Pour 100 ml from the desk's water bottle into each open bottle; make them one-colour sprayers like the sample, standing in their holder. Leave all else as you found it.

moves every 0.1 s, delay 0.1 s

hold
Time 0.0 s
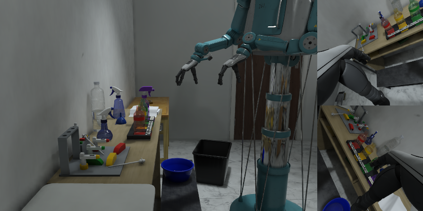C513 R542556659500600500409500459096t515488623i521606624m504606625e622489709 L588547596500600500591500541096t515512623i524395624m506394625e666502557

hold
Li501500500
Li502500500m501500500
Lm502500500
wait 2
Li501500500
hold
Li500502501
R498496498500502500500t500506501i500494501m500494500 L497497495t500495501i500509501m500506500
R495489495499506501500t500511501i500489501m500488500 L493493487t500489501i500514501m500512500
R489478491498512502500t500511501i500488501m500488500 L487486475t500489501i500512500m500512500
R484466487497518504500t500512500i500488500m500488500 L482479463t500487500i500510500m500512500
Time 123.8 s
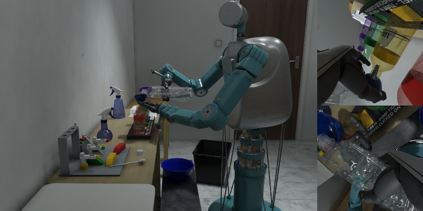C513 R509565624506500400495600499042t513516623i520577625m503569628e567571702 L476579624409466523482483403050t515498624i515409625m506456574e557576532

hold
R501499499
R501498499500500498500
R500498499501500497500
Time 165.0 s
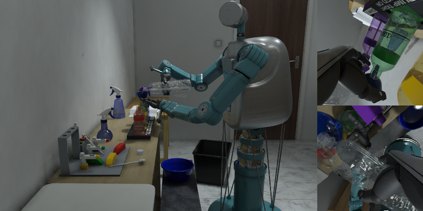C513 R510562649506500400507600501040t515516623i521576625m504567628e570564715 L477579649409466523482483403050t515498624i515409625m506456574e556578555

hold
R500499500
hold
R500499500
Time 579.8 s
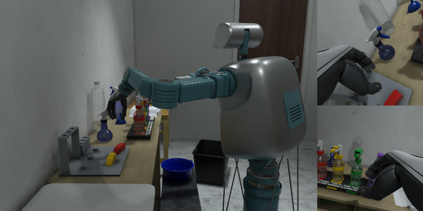C513 R524571663458577452409465524032t515524624i521570625m504571625e630578685 L452585554499600501587501451036t515479624i524428625m507427626e509543478

L494526442500480499500
L495527442499480499500
L495526444499481500500
L495523449499483500500
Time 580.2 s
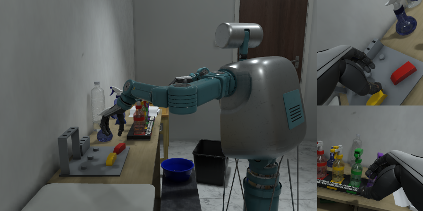C513 R524571663458577452409465524032t515524624i521570625m504571625e630578685 L450596530500600500598500478036t515479624i524428625m507427626e522544468

L496517461500487500500e518505490
L497512474500491500500e511503494
L498506488e504501498
L500502496499499500500e500499500
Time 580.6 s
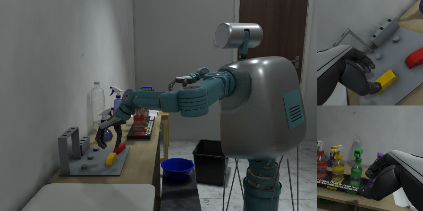C513 R524571663458577452409465524032t515524624i521570625m504571625e630577684 L449601518500600501600501492036t515479624i524428625m507427626e527545465

Le500501500
hold
hold
hold
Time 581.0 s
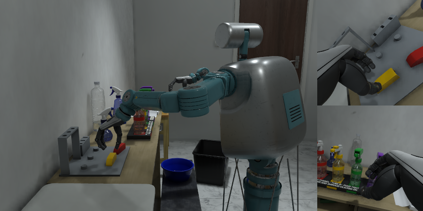C513 R524571663458577452409465524032t515524624i521570625m504571625e630578684 L450601518500600500600500492036t515479624i524428625m507427626e527545465

hold
hold
hold
hold
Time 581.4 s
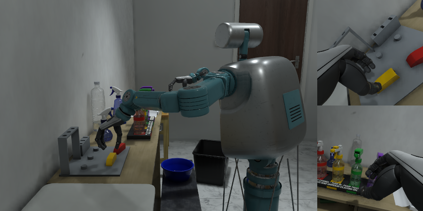C513 R524571663458577452409465524032t515524624i521570625m504571625e630578684 L450601518500600500600500492036t515479624i524428625m507427626e527545465

hold
hold
L500507500
L500514501
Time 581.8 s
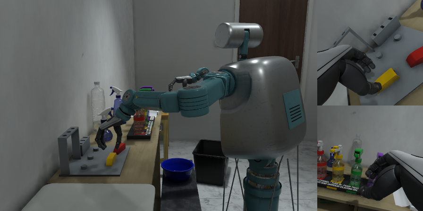C513 R524571663458577452409465524032t515524624i521570625m504571625e630578684 L450602518500600500600500492036t515479624i524428625m507427626e527545465

L500518501500499500500
L500519500
L500517500
L500514500
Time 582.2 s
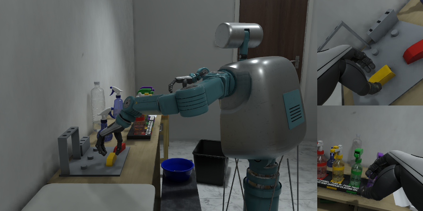C513 R524571663458577452409465524032t515524624i521570625m504571625e630578684 L450610518500600500600500493036t515479624i524428625m507427626e526545466

L500511500
L500509500
hold
hold
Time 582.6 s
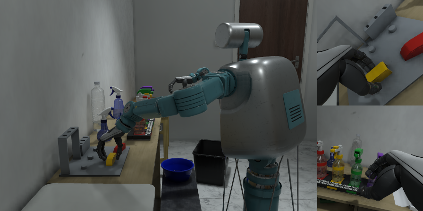C513 R524571663458577452409465524032t515524624i521570625m504571625e630578684 L450613518500600500600500492036t515479624i524428625m507427626e525545467

L500500500
Lt500495501i500505500m499506500
hold
Lt500495500i500506500m500506500
